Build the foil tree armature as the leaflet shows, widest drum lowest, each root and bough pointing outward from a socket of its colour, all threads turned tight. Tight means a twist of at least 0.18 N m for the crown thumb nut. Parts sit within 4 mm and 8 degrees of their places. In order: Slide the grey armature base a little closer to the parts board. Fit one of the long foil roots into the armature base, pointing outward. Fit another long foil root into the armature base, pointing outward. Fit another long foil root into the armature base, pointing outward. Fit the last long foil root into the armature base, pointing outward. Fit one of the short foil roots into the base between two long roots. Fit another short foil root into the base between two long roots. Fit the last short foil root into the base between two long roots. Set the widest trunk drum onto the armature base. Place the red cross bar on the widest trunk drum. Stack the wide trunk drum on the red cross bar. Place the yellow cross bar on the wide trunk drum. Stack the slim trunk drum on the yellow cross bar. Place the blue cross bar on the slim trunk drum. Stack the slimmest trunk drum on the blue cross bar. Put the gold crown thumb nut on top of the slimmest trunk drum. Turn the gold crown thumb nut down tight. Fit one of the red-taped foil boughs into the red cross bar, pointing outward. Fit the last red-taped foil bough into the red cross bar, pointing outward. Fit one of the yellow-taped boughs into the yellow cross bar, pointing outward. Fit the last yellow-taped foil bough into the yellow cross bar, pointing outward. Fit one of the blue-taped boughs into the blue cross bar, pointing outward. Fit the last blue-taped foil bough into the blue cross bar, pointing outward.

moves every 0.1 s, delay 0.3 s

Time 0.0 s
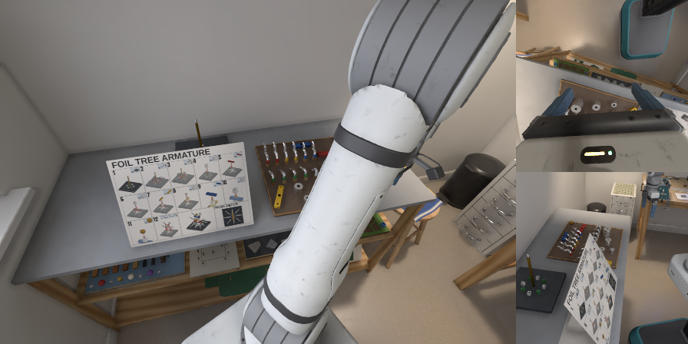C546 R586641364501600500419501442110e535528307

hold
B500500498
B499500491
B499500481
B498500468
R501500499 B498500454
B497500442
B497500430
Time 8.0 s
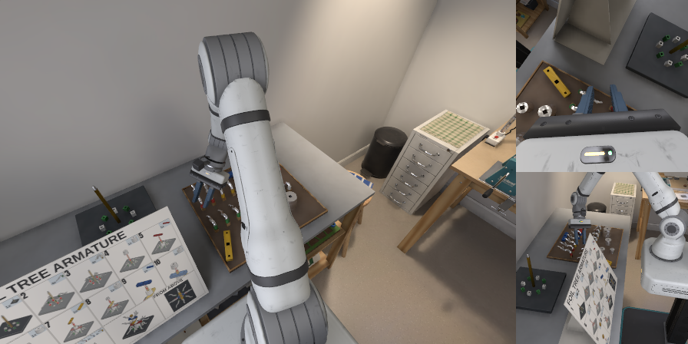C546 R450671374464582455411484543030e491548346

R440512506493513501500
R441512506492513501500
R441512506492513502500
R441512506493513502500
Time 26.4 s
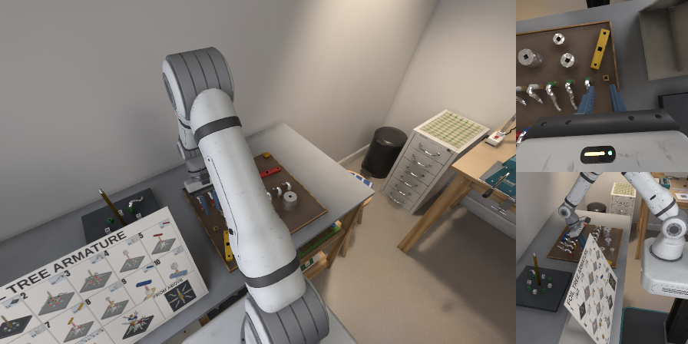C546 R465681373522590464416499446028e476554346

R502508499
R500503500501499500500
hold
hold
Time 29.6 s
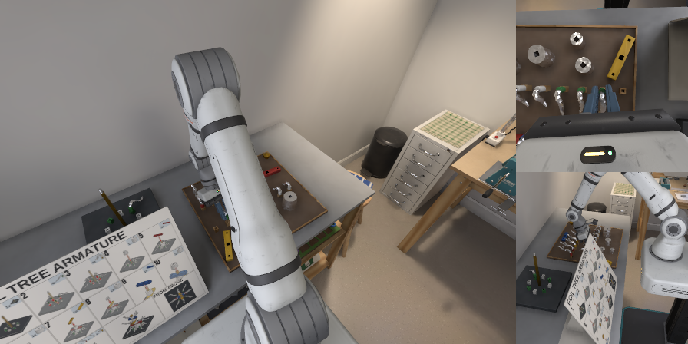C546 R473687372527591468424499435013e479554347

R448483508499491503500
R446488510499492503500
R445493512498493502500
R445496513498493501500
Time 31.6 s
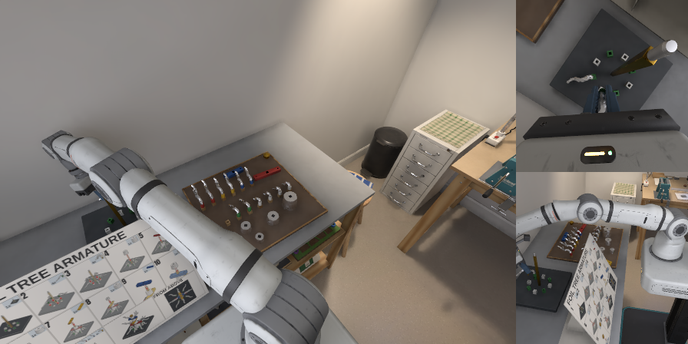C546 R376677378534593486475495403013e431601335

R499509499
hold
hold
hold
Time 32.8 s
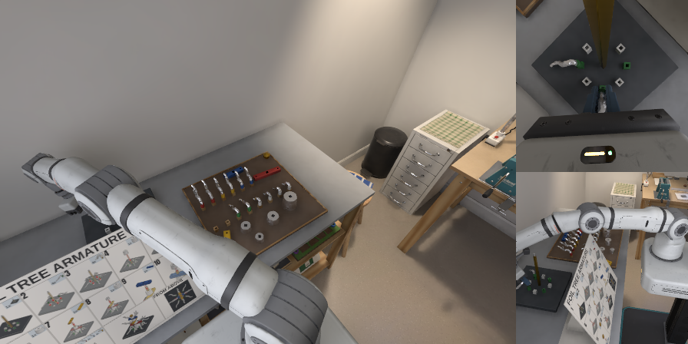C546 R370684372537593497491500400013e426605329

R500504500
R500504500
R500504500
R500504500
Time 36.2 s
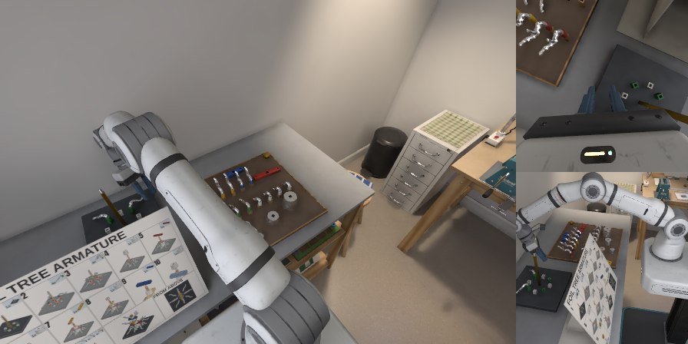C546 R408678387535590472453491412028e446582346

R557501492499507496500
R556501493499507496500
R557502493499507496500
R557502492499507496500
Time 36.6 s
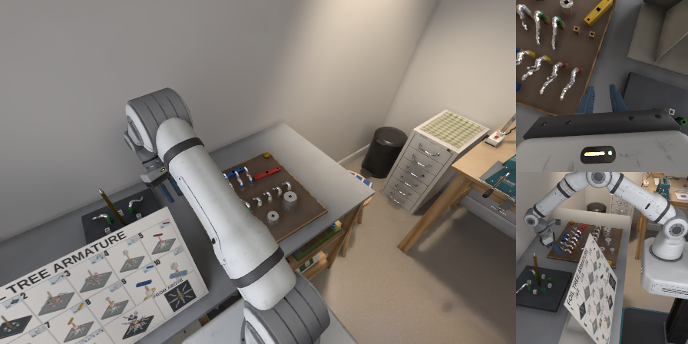C546 R431678385537587467444492418028e457571348

R557502492499507496500
R556502493500507497500
R555503492500507497500
R550505492500507496500
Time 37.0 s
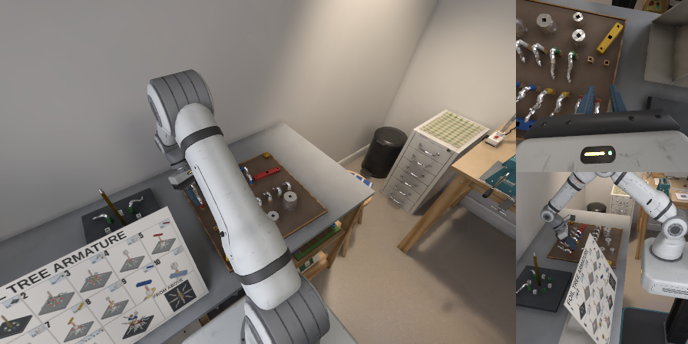C546 R454679383538584462435494424028e468564350

R541506494500507496500
R525509497500506497500
R512511498500504498500
R503508499
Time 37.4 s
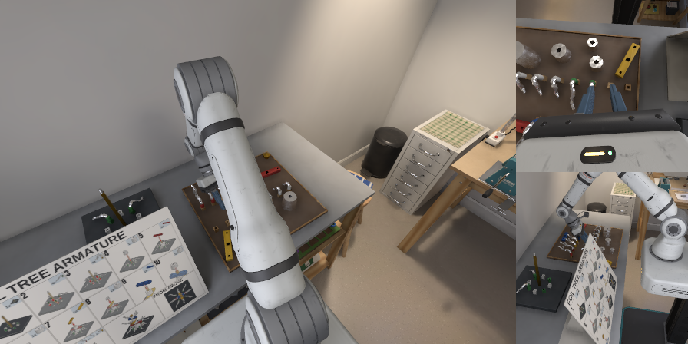C546 R476681380537583458428497431028e479559352

hold
R500500500
hold
hold
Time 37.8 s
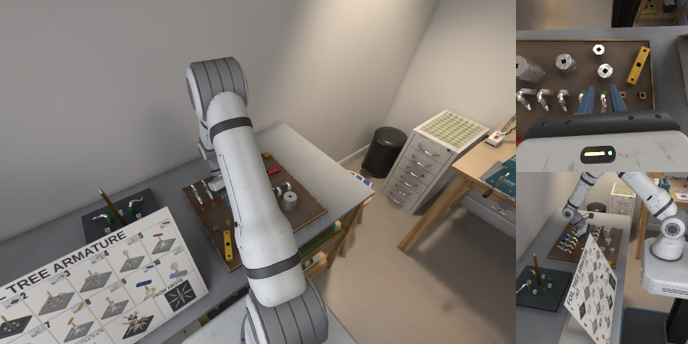C546 R484685379537582456424499435028e482561355

R500504500
R500509499
R500514499
R500515500
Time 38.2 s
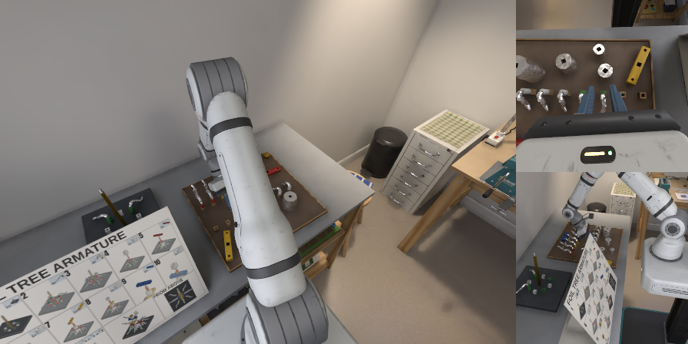C546 R484685379537582456424499435028e482561355

R500513500
R500510500
R500506500
R500503500
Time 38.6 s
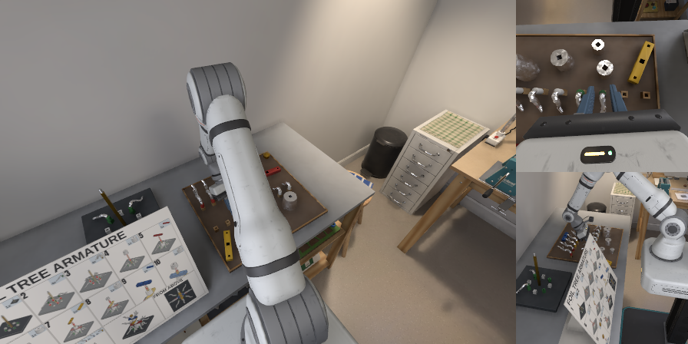C546 R483689379537582456424499435028e481564357

hold
hold
R500500499500500500483
hold
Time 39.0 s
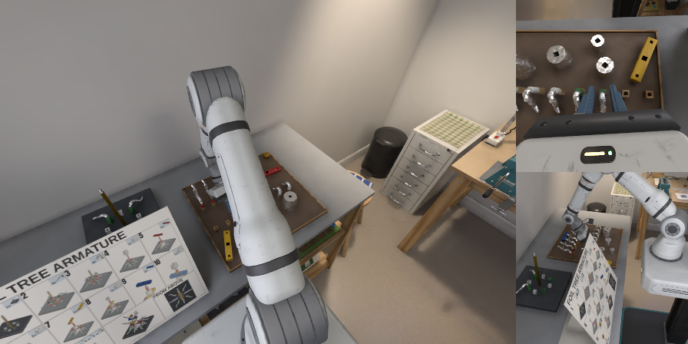C546 R483693379537582456424499435028e480566358

hold
hold
hold
hold
R500497500
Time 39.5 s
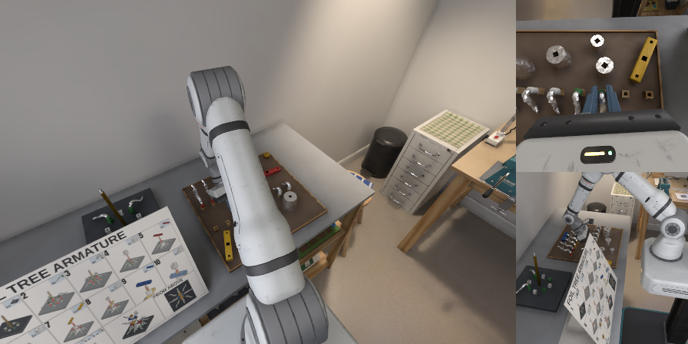C546 R483693378537582456424499435014e480566358

R500494500
R500490500
R500488500
R500484501500501500500
R499483501500502500500
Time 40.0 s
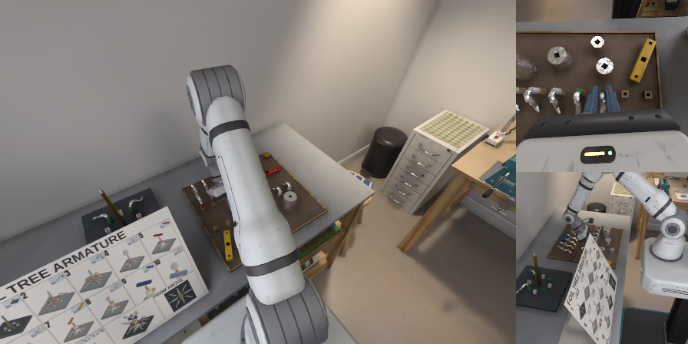C546 R483692378537582456424499435013e480565358

R496486500501508500500
R492491497501516501500
R485494495502524501500
R477494493502529501500
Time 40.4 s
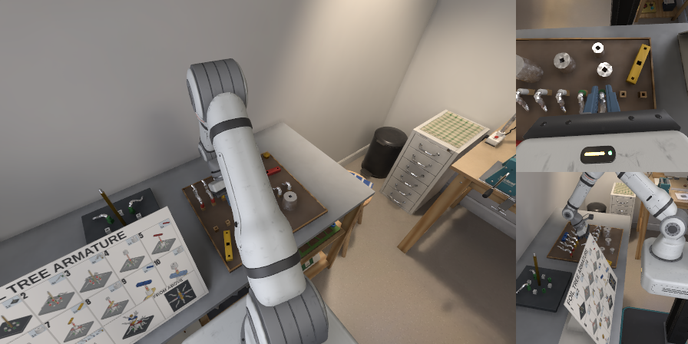C546 R483685379536582455423499437013e482562355

R469494491502531500500
R464495490501531501500
R461496491501531501500
R459497492501532501500
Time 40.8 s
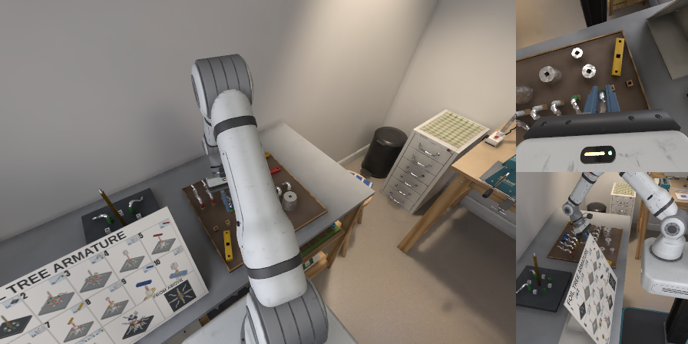C546 R477683377521583449408500461013e484559355

R458497492501532501500
R457497493501532501500
R457497493500532501500
R457498494500532501500
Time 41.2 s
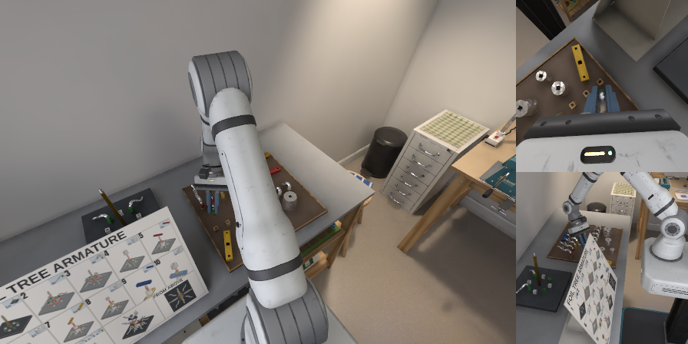C546 R460681373494584447400499510013e484557353

R456498495500532501500
R456498495500531501500
R456499495500531500500
R456499495500532500500
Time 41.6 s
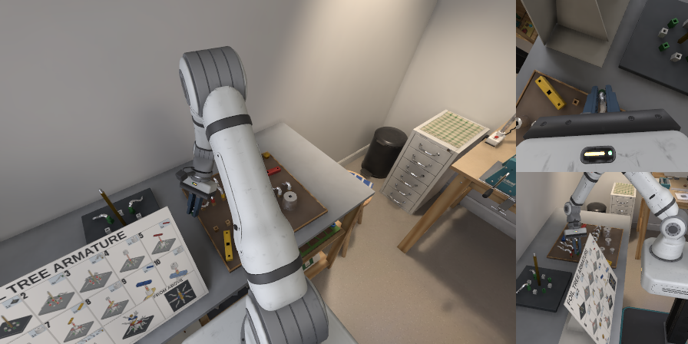C546 R445680370474584453411498546013e482554349

R457499495500532500500
R458499496500532500500
R458500497500531500500
R460501497500531500500
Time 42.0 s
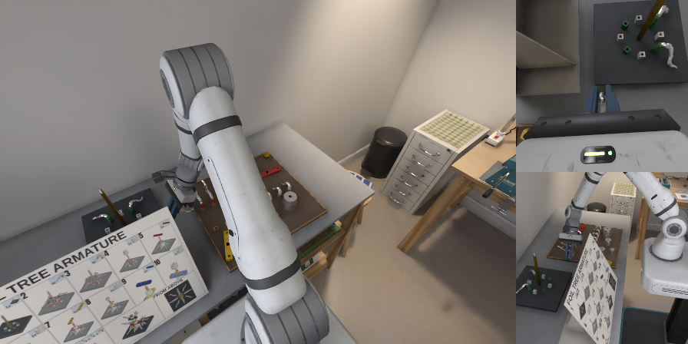C546 R425680368454584471444499583013e477551343

R464504498500530499500
R469506499499527499500
R476508501499519499500
R483508502500511500500
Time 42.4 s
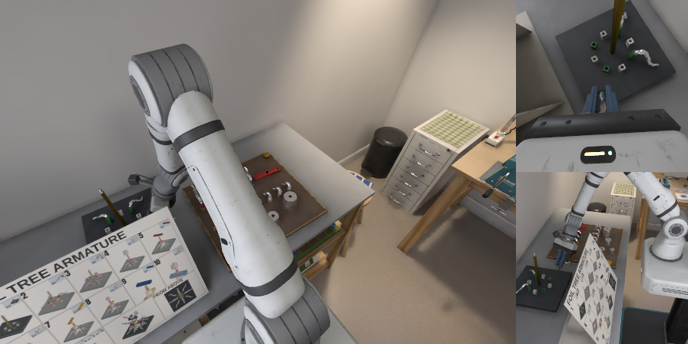C546 R408680366447584492484499599013e469549336

R491505501500505500500
R497502500
hold
hold
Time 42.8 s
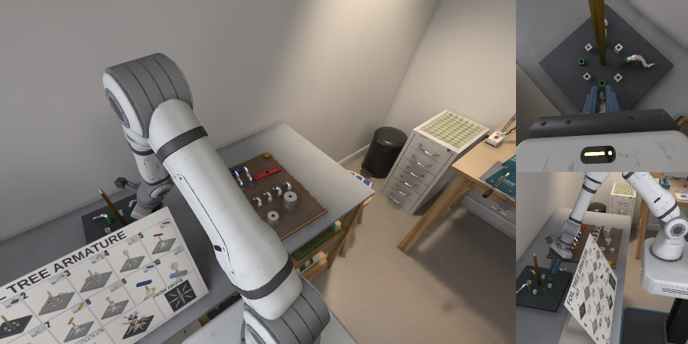C546 R399683367447585504508500600013e462551332

hold
R495500500501500500500
R490501501
R487502501501499500500
R489503502
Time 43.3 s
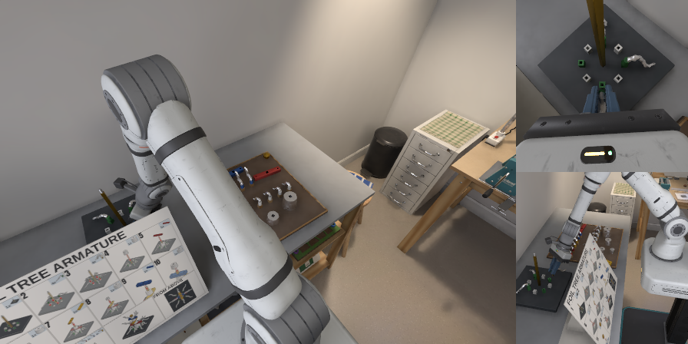C546 R399683367447585504509500600013e461552332

R494503501
R497503501500500501500
R499503500
R500504500
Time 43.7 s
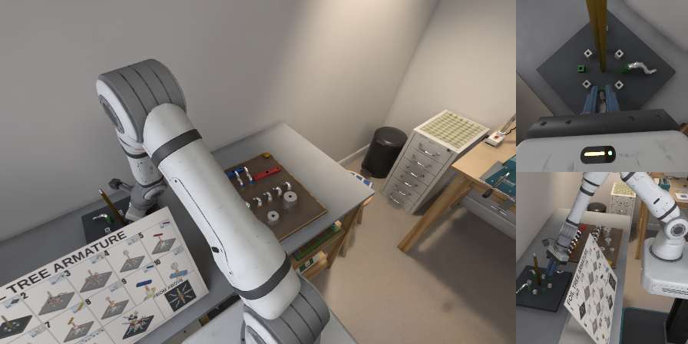C546 R394684367447585505508499600013e459554332

R500504500
R500504500
R500504500
R500504500
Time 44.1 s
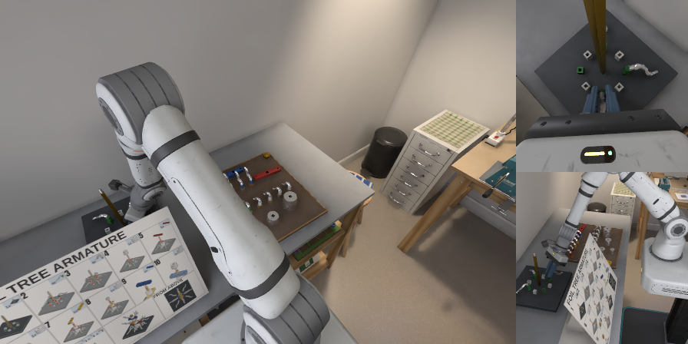C546 R394686367446584505508499600013e458555333

hold
hold
hold
R501503500
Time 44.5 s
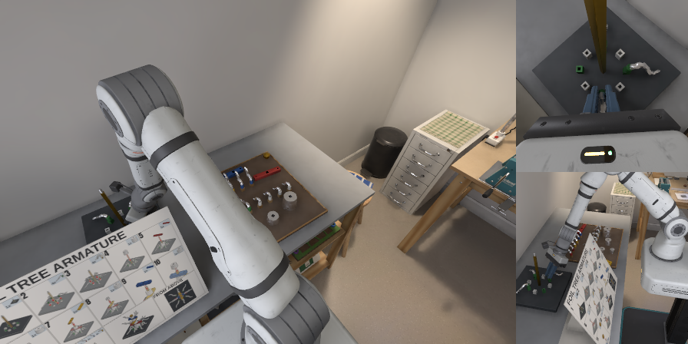C546 R394687367446584505508499600013e457556333

R500505500
R500505500
R500503500500500500512
hold
hold
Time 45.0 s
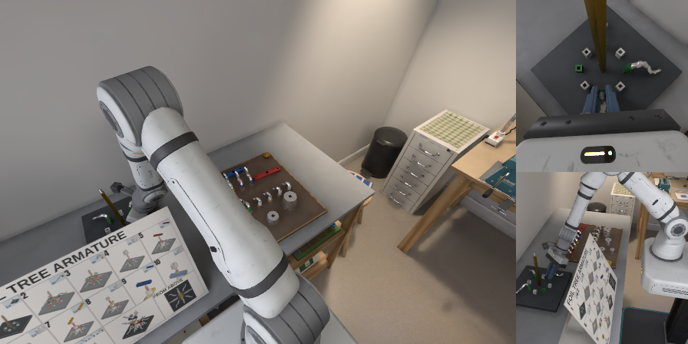C546 R394688367446584505508499600013e457557334

R500501500
R500499500
R503492500
R506484500501499500500
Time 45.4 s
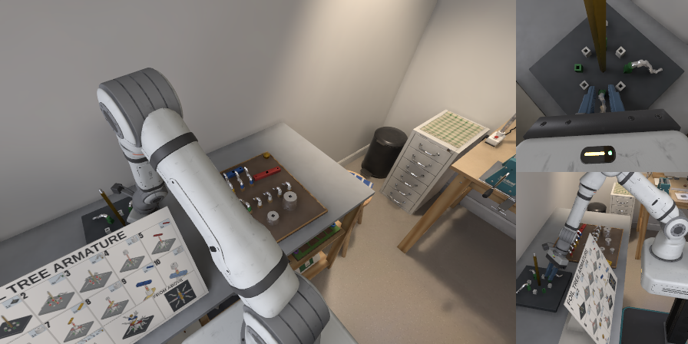C546 R394689367446584505508499600025e456557334

R509481499501496500500
R511482499501490500500
R519485500502482500500
R530487502503474501500
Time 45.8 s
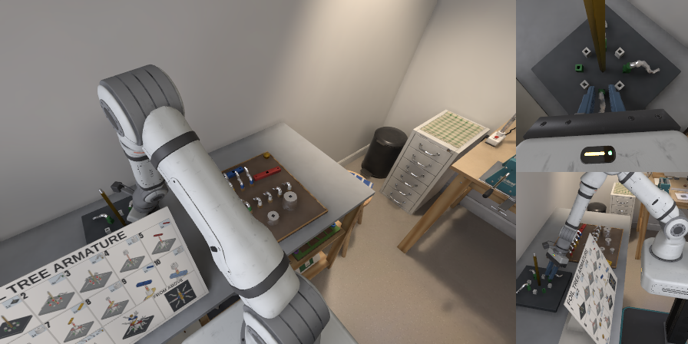C546 R395687367446584505508499600025e458555333

R540492503503470500500
R546495506503468499500
R549498507503467499500
R552500508503467499503
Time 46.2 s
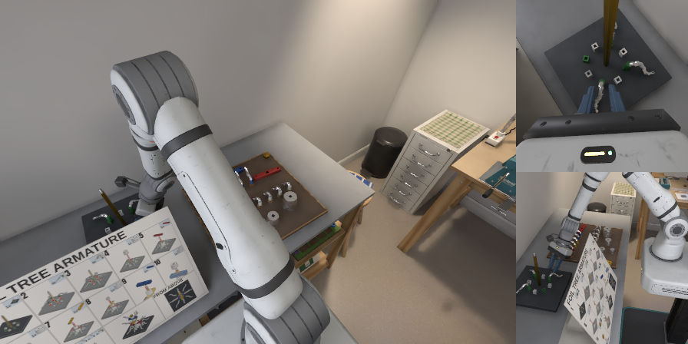C546 R402680367446584496485496599025e465551334

R553501509503468498500
R553501510503468498500
R553501509503467498500
R554502510502467498500
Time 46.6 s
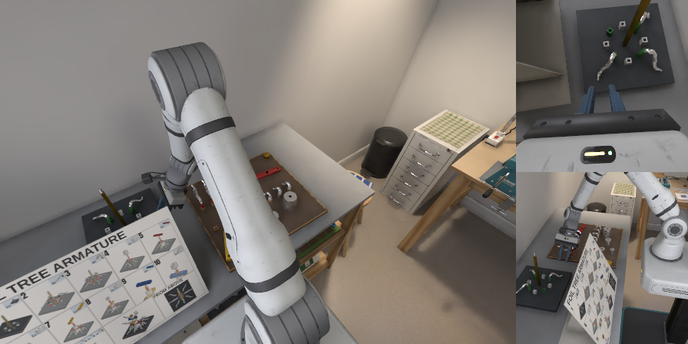C546 R422679370453585477444492582025e475550341

R554502510502467497500
R554502510503467497500
R553502510503467498500
R553502511502467498500
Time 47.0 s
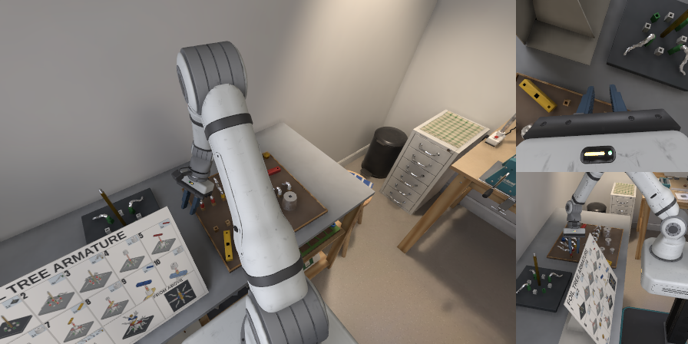C546 R444680374470588463413491549028e483552347

R552502511502467497500
R551502511502467497500
R548502511502467497500
R545504511502468498500
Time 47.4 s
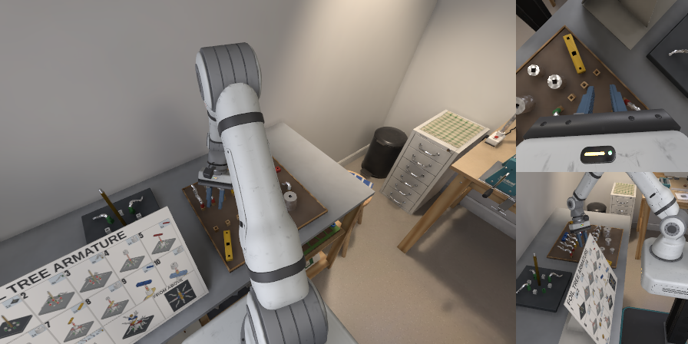C546 R463680378488590457401492511028e489553351

R536505509502469498500
R526506506501472498500
R513508504501480498500
R505511502501488499500
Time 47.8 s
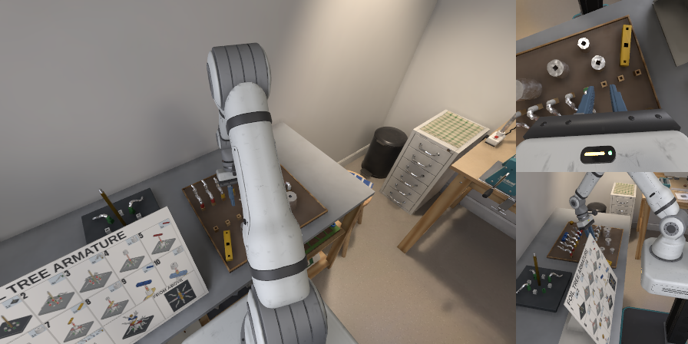C546 R485681383513591460408497462028e492554352

R501508500500495499500
hold
hold
R500500500
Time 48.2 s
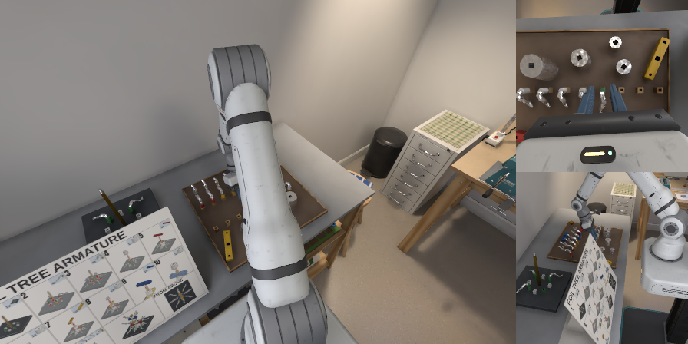C546 R493684385526591467423499437028e492555353

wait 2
R500504500
R500509500
R501514500
R501515500
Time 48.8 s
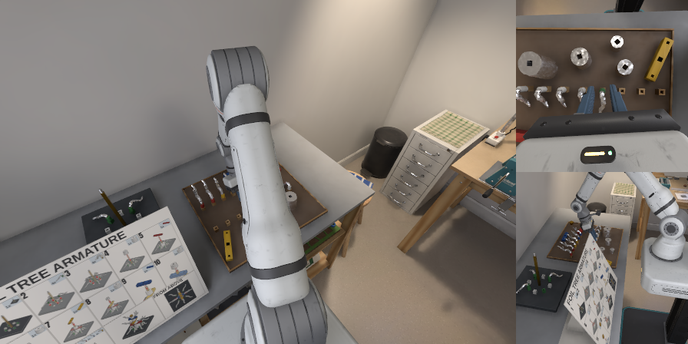C546 R493685385527591467423499436028e491555354

R500513500
R500510500
R500507500
R500503500
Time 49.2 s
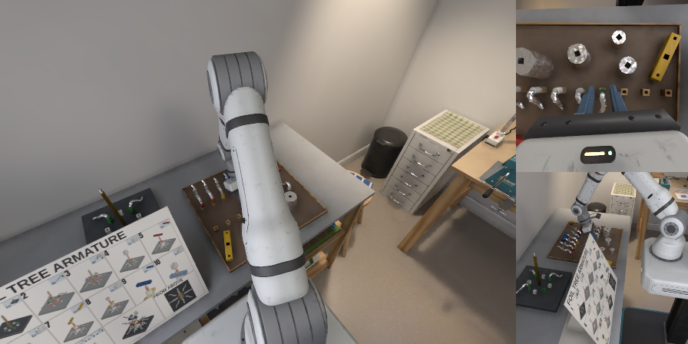C546 R493691385527590467423499436028e491559356

hold
R500500500500499500483
R500500500
hold
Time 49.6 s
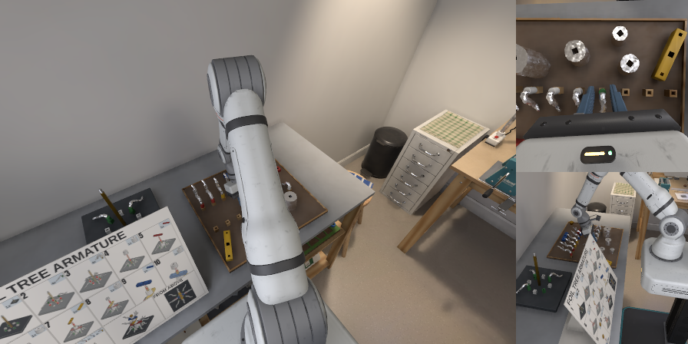C546 R493693385527590467423499436028e490561358

hold
hold
hold
hold
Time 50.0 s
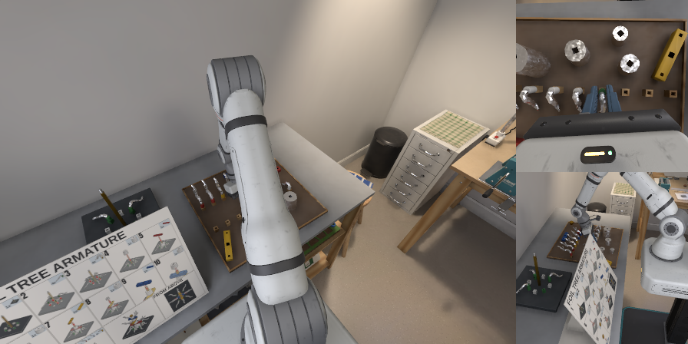C546 R493693385527590467424499435014e490561358

hold
R500497500
R500494500
R500490500
R500488500
R500484500
R499483500500498500500
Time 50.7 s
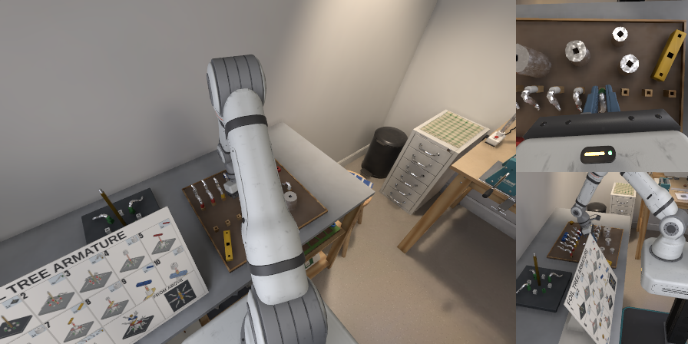C546 R493692385527590467424499435013e490560357

R495485498500492501500
R489491495500484501500
R477493491499476502500
R465493488499471502500
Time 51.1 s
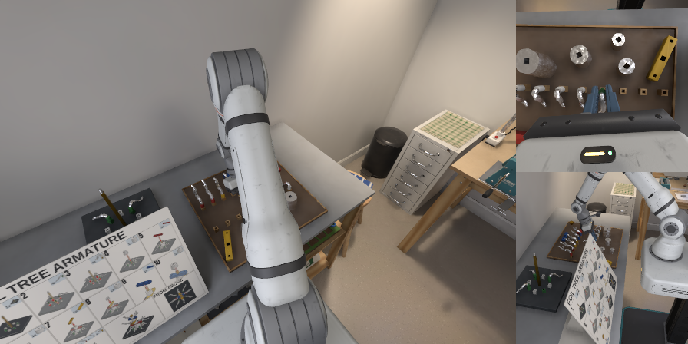C546 R493686385527591468424499434013e491556354

R455493484499469502500
R448494483499469502500
R444495482499468502500
R440496483499468502500
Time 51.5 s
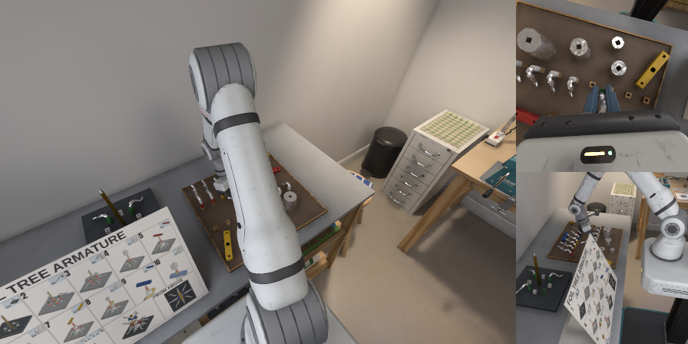C546 R484683382534591476447497415013e484552348

R438497483499469502500
R437499483499469502500
R437499483500469502500
R436499483500469503500
